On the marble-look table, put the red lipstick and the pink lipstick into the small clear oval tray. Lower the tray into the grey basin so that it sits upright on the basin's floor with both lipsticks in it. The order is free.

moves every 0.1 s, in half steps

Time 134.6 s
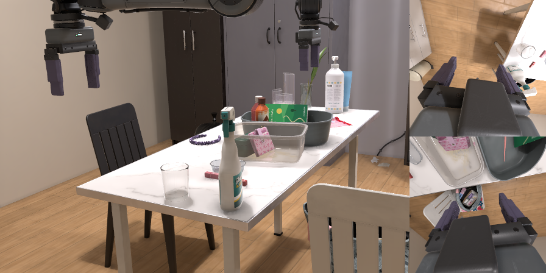C515 R589552661500600500553500585094e654454645 L430539505500600500553500585094e516492477

hold
B500499504
B499496515
B498493530
B497489544
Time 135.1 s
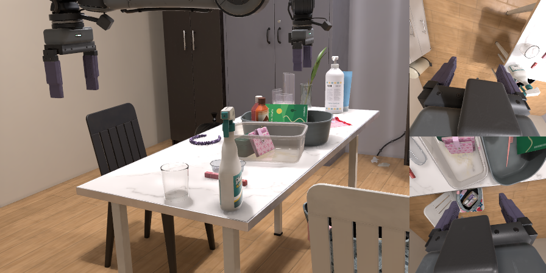C515 R580552661500600500547500588094e649454648 L432539494500600500547500588094e518492474

B497486555
B497484564
B497483569
B497483570
B497484568
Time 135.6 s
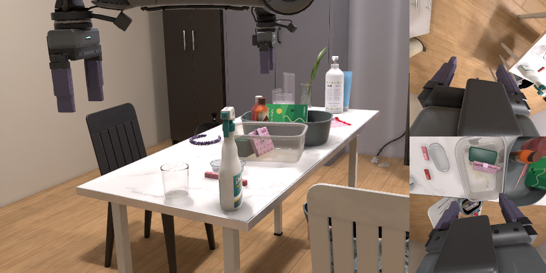C515 R548552653500600500523500597094e618454657 L446539454500600500523500597094e535492457

B497485564
B497487556
B497489544
B498492531
B499496516
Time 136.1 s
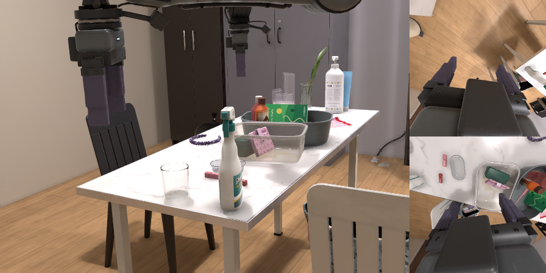C515 R528552643500600500506500600094e593454660 L462539429500600500506500600094e550492447

hold
hold
hold
hold
hold
R492512488500504500460
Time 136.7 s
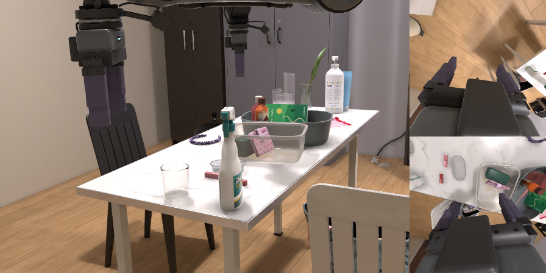C515 R527552643500600500506500600094e593454660 L462539429500600500506500600094e551492446

R483526477500510500460
R472540461500514500460
R466552451500518500500
R462560443500522500500
R458562440500524500460
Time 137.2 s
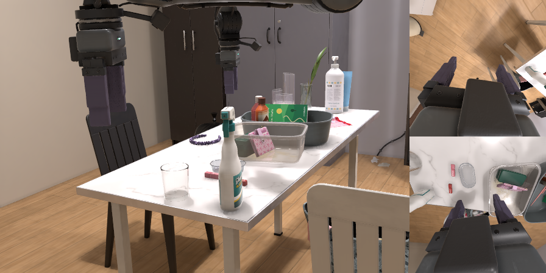C515 R518566630501600500523500597061e582463652 L462539429500600500506500600094e551492446

R458564440500522502460
R458562440500522502473
R460564442502524500500
R458562442500522500500
R462558443500520502500
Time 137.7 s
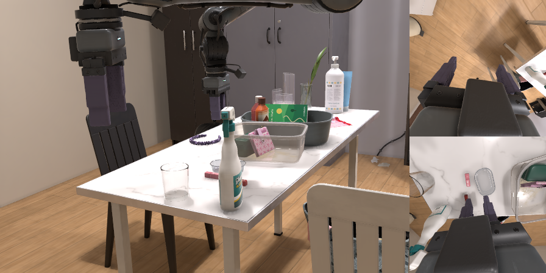C515 R507583613500600500544500590027e568476635 L462539429500600500506500600094e551492446

R466550451500520502500
R473538465500514500500
R483524477502508500500
R492512488
R498504498500502502500
